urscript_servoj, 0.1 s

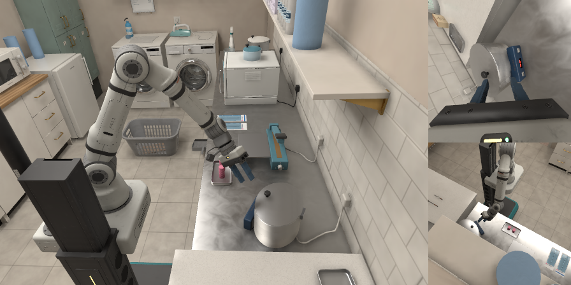R joints 72 24 122 105 -33 30, 111 -527 192, -39 -51 -77, 46 61 -64, 48. Torso joints 563. Camera -679 -495 918, 81 8 -58, 6 -100 -6
servoj([1.2501, 0.4103, 2.1214, 1.8381, -0.5826, 0.5217])
rq_move(143)
set_torso([0.563])

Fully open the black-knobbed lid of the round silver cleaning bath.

servoj([1.2866, 0.4922, 2.0775, 1.7548, -0.5542, 0.5850])
